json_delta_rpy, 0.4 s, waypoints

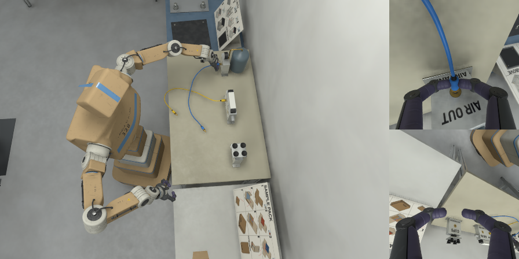R 398 -309 194, 34 29 -89, -65 76 0, 26, tips 0 -21 130, 0 21 131. L 520 643 51, 33 33 -88, -23 93 27, 10, tips 0 14 129, 0 -12 130. Base. Camera 536 -451 1642, -5 33 -94, 98 19 1

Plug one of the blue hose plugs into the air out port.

{"right": {"position": {"x": -0.6, "y": -1.6, "z": -0.3}, "rotation": {"roll": 0.1, "pitch": 0.1, "yaw": -0.6}, "thumb": {"thumb_x": 0.0, "thumb_y": -0.3, "thumb_z": -0.7}, "index": {"index_x": 0.0, "index_y": -0.3, "index_z": 0.3}}, "left": {"position": {"x": 15.6, "y": 2.3, "z": 2.2}, "rotation": {"roll": 0.1, "pitch": -0.1, "yaw": -0.1}, "grip": 0.00, "thumb": {"thumb_x": 0.0, "thumb_y": -15.9, "thumb_z": -10.4}, "index": {"index_x": 0.0, "index_y": 24.8, "index_z": -18.0}}, "base": {"forward": -0.3, "left": -0.1, "turn_left": 0.0}}
